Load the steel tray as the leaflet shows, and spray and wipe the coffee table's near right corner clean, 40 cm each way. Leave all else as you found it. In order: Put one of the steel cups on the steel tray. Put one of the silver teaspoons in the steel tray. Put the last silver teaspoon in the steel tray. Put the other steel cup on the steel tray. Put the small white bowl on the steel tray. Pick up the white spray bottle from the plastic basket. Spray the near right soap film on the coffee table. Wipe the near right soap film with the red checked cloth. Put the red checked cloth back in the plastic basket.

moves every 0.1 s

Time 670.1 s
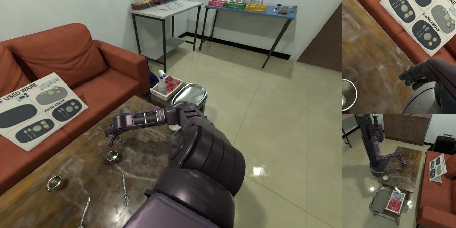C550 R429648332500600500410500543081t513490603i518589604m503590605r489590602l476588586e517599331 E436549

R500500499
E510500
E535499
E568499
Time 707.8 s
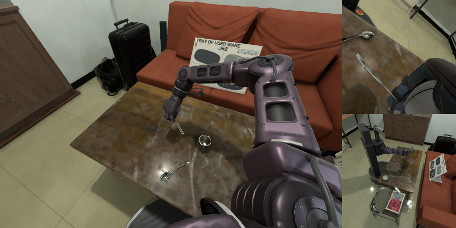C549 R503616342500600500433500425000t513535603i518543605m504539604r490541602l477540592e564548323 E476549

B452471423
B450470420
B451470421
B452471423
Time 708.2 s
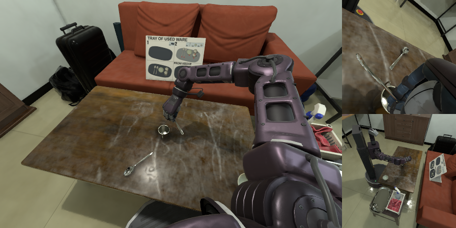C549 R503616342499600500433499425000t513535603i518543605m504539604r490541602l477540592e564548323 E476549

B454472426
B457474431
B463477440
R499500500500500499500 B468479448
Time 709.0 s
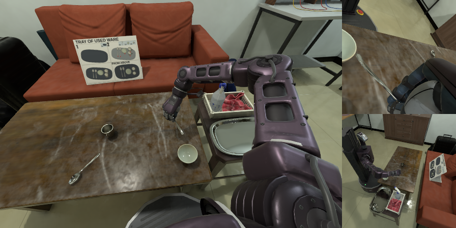C549 R503616342500600500433500425000t513535603i518543605m504539604r490541602l477540592e563548323 E476549

B498491487
B496481472
B492469455
R502499499 B489460442
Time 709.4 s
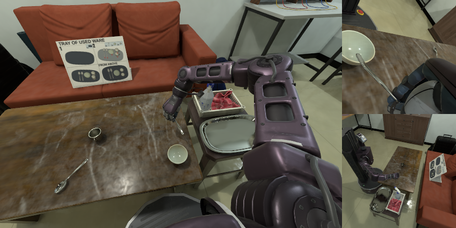C549 R504617342500600500433500425000t513535603i518543605m504539604r490541602l477540592e565548323 E476549

B488456436
B488456436
B490461442
B492468452
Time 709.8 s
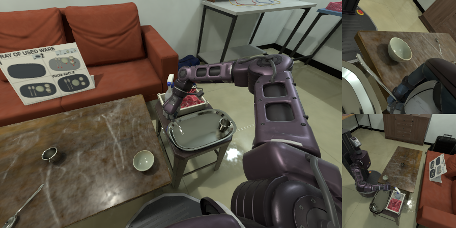C549 R503616342500600500433500425000t513535603i518543605m504539604r490541602l477540592e563548323 E476549

B494479468
B497491487
hold
hold
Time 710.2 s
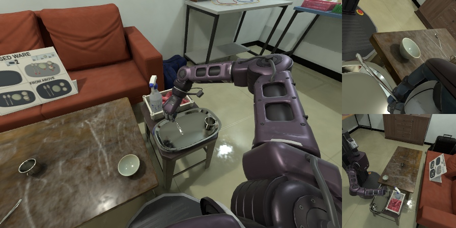C549 R503616342500600500433500425000t513535603i518543605m504539604r490541602l477540592e563548323 E476549

hold
hold
hold
hold
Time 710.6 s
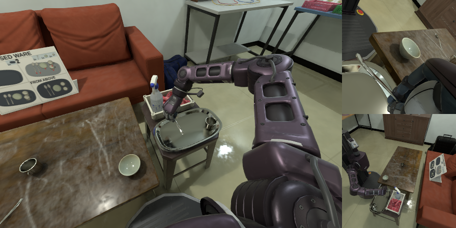C549 R503616342500600500433500425000t513535603i518543605m504539604r490541602l477540592e564548323 E476549

R498510499
R496521498
R496531498l500503500e495522503
R497535498l500499500
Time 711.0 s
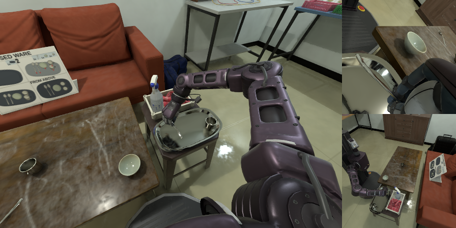C549 R502626342500600500433500426000t513535603i518543605m504539604r490541602l477541592e562552324 E476549

R498533499m500500499l500503500
R499527499m500499500l500498500
R499521499l500499500
R500515499
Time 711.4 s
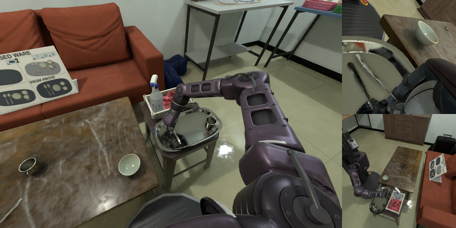C549 R501637341500600499433500425000t513535603i518543605m504540605r490541602l477540592e559560325 E476549

R500508500
R500502500501500500500
hold
hold
Rm500499499r500501500
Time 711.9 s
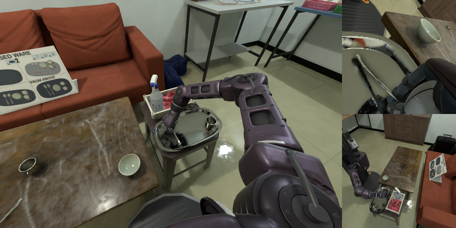C549 R502638342500600500433500425000t513535603i518543605m504540605r490541602l477540592e559562325 E476549

Rt500500499i500501500m500504500r499505501l499504501
Rt500492501i500509501m500510501r499512501l498511501
Rt499486501i501514500m500517500r500515501l499521501
Rt499486501i499514500m500514500r500510500l500516500
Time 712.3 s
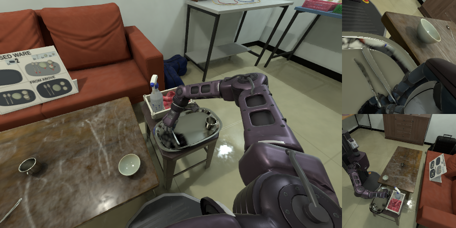C549 R502638342500600500433500425008t513529604i518550606m504548605r489551603l475550593e559562325 E476549

Rm500510500r500508500l501508499
Ri499504500l502504499
Rl501502499
hold
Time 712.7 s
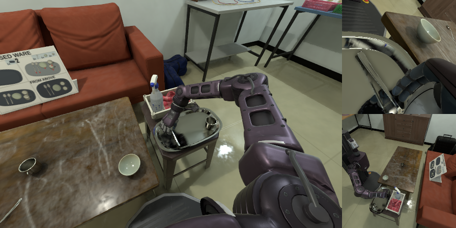C549 R502638342500600500433500425026t512520604i517559605m504558605r489559603l477560592e559562325 E476549

hold
hold
R500492499t500505500i500494500m500495500r500494500l500495500
R500485498
R504483493i500494500m500495500r500494500l500495500e509487498
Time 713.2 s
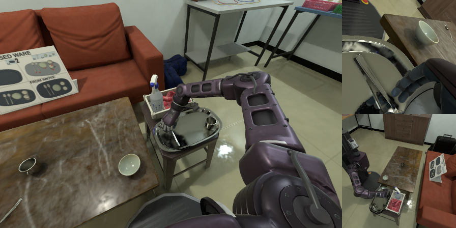C549 R502635341500600500433500425020t512523604i518555606m504555605r489555603l476557592e560560324 E476549

R509487486t500503501i500495500m500495500r500495499l500495500
R519496472t500503501
R526506462t500504500
R522512469i500497499m500498499
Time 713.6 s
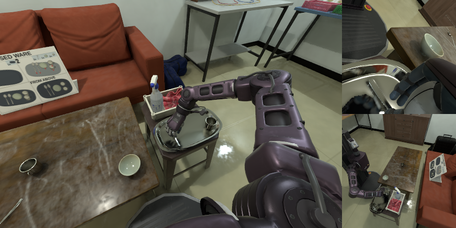C549 R509634331500600501433501426011t512526605i518550606m504550605r489550602l476552592e571557320 E476549

R513514481i500499500m500499500e511503494
R505511492
R501506498t500501500i500501500
hold
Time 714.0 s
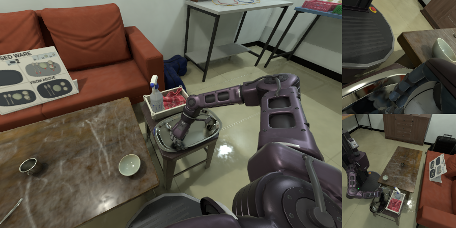C549 R513639326500600500433500425008t512528604i518549605m504549605r489550602l476552592e574558319 E476549

Rm500501500
R500499500
R500496500m500502501
R499490500
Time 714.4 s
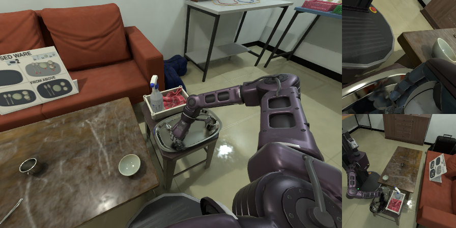C549 R513638326500600500433500425008t513529604i518550605m504549605r489550602l476552592e574558319 E476549

R499487499
R500490499
Rm500499500
hold
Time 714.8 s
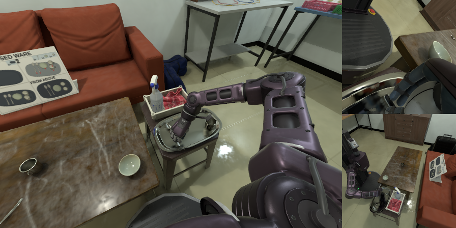C549 R513634326500600500433500425008t513529604i518550605m504550606r489550602l476552592e575557318 E476549

hold
R499484499t500488500i500512500m500511499r500512500l500509500
R497468499500501500500
R485461498500508500500m500511500l500509500e504482497
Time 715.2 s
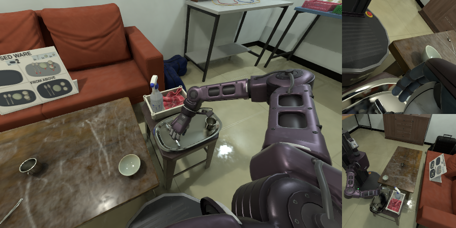C549 R512626326500600501432500427027t513520605i518559605m504559605r489560602l476560592e577554317 E476549

R472463497499515500500l501505500e497481501
R460473496499520500500e489485506
R455486495500523500500e483488509
R452494495500525500500e475488512
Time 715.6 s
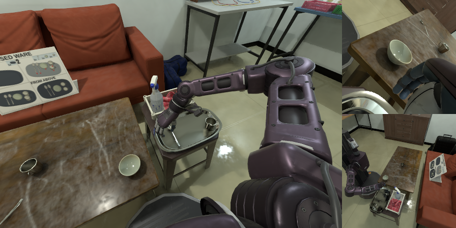C549 R495617325501600500413501451032t512517604i518561605m504562605r489562602l477563592e572547319 E476549

R452498495500526501500e472491512
R452499495500525501500e470494512
R452500495501525501500e465496512
R452501494501525500500e464499511
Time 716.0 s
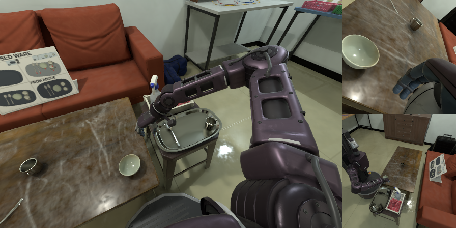C549 R475616323501600500401501486032t512517604i518561605m504562605r489562602l477563592e559544324 E476549

R452500494500525501500e461505510
R452500495500525501500
R454500496501524501500
R458500496501522501500
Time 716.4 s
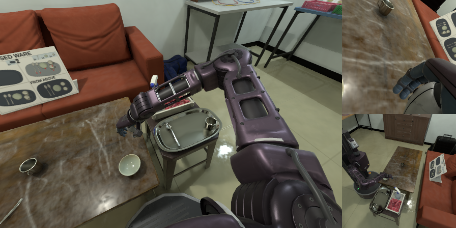C549 R456616321501600500402501521032t512517604i518561605m504562605r489562602l477563592e542547328 E476549

R464500496501520501500
R470500497501516501500
R478500498501512501500
R487500499
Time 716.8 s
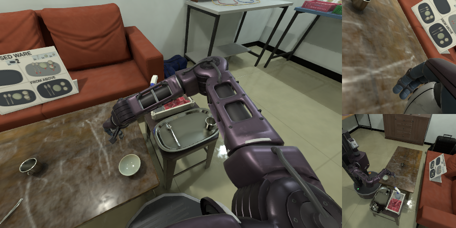C549 R444616320500600500409500541032t512517604i518561605m504562605r489562602l477563592e529552328 E476549

R495500499500502500500
hold
hold
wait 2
R500501499
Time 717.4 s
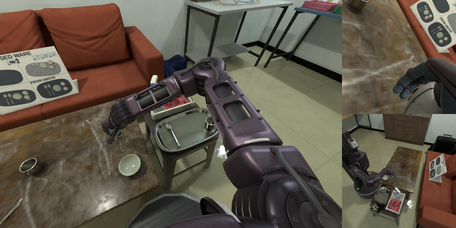C549 R444616320500600500409500542032t512517604i518561605m504562605r489562602l477563592e528552328 E476549

R501501499
hold
hold
hold
B499503501
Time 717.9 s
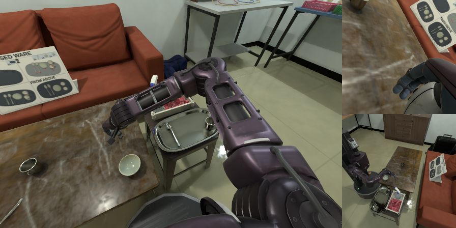C549 R444616320500600500409500542032t512517604i518561605m504562605r489562602l477563592e528552328 E476549

B498510505
B496521510
B494533516
B492543521
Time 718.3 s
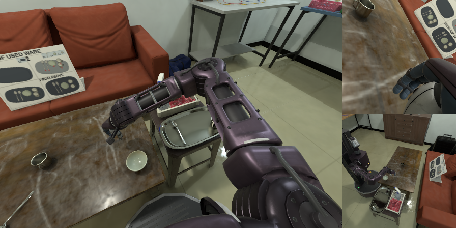C549 R444616319500600500409500542032t512517604i518561605m504562605r489562602l477563592e527552328 E476549

B490551525
B489557527
B487562530
B486566532
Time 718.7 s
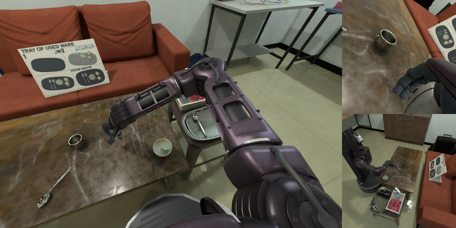C549 R444616319500600500409500542032t512517604i518561605m504562605r489562602l477563592e527552327 E476549

B486566532
B487565531
B488560529
B489555527
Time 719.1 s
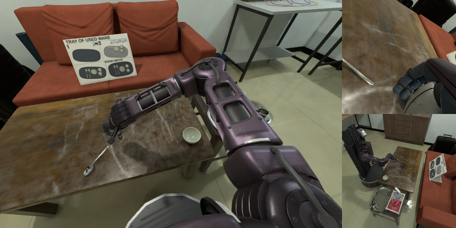C549 R444616320500600500409500542032t512517604i518561605m504562605r489562602l477563592e528552328 E476549

B490548523
B493539519
B495529514
B497518509
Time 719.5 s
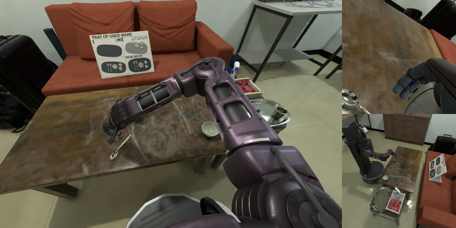C549 R444616320500600500409500542032t512517604i518561605m504562605r489562602l477563592e528552328 E476549

B498507503
hold
hold
hold
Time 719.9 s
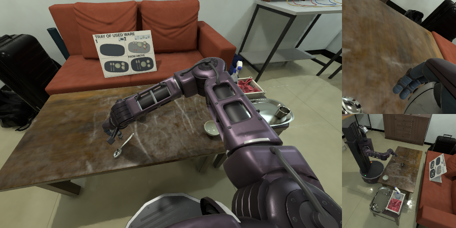C549 R444616320500600500409500542032t512517604i518561605m504562605r489562602l477563592e528552328 E476549

hold
R499513499
R498526498
R498534498
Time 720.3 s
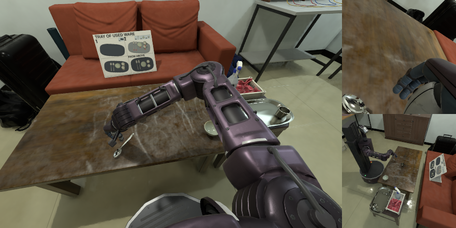C549 R444622319500600500409500542032t512517604i518561605m504562605r489562602l477563592e527557328 E476549

R498534498
R499532498
R499528498e495518497
R499522499
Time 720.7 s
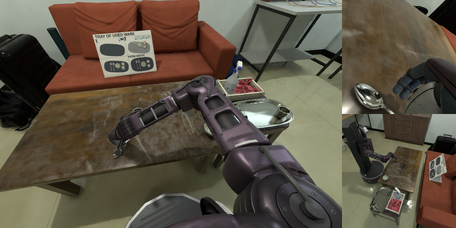C549 R443635319500600500409500542032t512517604i518561605m504562605r489562602l477563592e525566327 E476549

R499517500
R500509500
R500503499
R500500499
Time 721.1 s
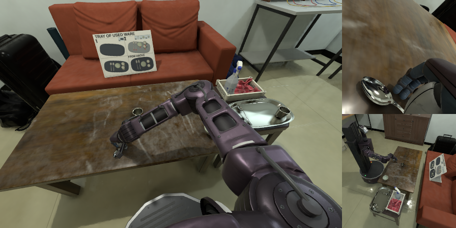C549 R443640319500600500409500542032t512517604i518561605m504562605r489562602l477563592e525569326 E476549

hold
Rt500505500i500495500m500495500r500496500l500496500
hold
Rt500505500m500495500r500496500
Rt500504500i500495500m500495500r500496500l500496500
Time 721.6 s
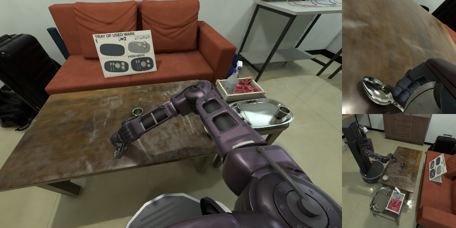C549 R443640319500600500409500542023t513521604i518557605m504557605r489558602l477560592e525569326 E476549

Rt500504500m500495500r500496500l500496500
Rt500504500i500495500m500494500r500496500l500495500
Rt500504500i500495500m500494500r500496500l500495500
Rt500504500i500495500m500494500r500496500l500494500
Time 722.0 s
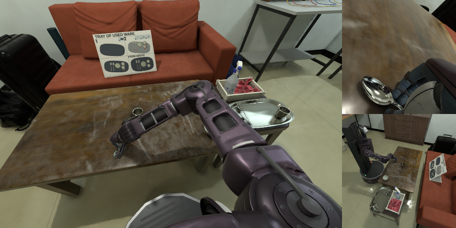C549 R443640319500600500409500542013t513526604i518552605m504551606r489554602l477554592e525569326 E476549

Rt500504500i500495500m500494500r500496500l500494500
Rt500504500i500495500m500494500r500496500l500494500
Rt500504500i500495500m500494500r500496500l500494500
Rt500504500i500494500r500496500l500495500
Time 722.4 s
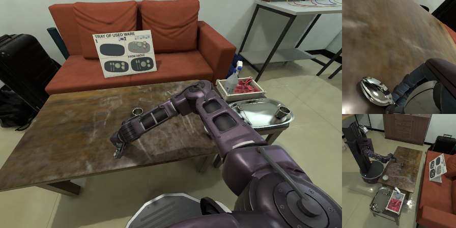C549 R443640319500600500409500542002t513530605i518546606m504544606r489549602l477547592e525569326 E476549

Rt500505500r500496500
Rr500495500
Rt500504499i500497499m500498499r500492500l500496500
Rt501508497i499495498
